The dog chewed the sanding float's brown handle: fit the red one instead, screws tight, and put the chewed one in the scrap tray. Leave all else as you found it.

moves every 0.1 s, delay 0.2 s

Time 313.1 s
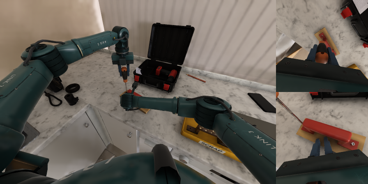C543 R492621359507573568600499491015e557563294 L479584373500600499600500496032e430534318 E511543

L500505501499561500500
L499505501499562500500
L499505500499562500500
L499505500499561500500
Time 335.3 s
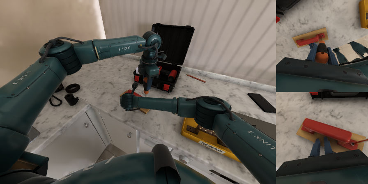C543 R492621359507573568600499491015e557563294 L511584348498600500526501403032e443532319 E511543

L499504501499562500500
L499504501499562500500
L500504501499561500500
L500504501500561501500
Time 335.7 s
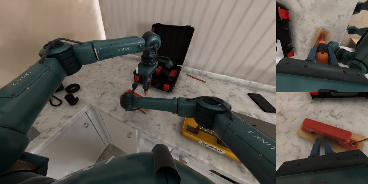C543 R492621359507573568600500491015e557563294 L511584348498600502441501420032e442532319 E511543

L500504502500561501500
L500503502499558500500
L499499502499536500500
L499494501500510500500
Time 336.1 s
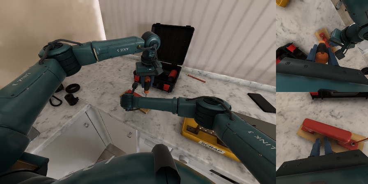C543 R492621359506573568600500491015e557563294 L511584348500600503400500496032e441533319 E511543

L499493501500478501500e501490499
L499496500500453501500e501493499
L499499500500442500500e502497500
L499500500500440500500
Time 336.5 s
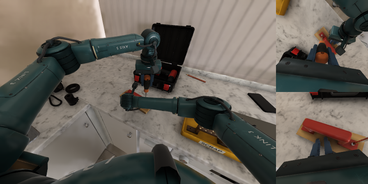C543 R492621358507573568600499491015e557563293 L511582348500600502400500493032e441531319 E511543

L499500500500439500500
L500500499500440500500
L500500499500439499500
L500500499500439499500
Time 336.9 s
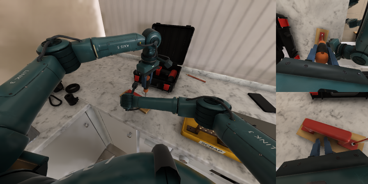C543 R492621358507573568600499491015e557563293 L510582348498600502442500418032e442530319 E511543

L500501500500440500500
L501501500499439500500
L501500500499439500500
L501500500500440500500
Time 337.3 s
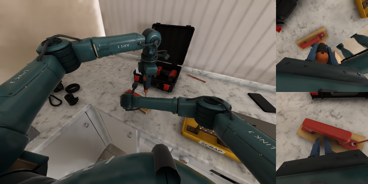C543 R492621358507573568600500491015e557563293 L510582347498600499539500408032e442530319 E511543

L501500500500440500500
L501501500500440500500
L501500501500440500500
L501500502500439500500
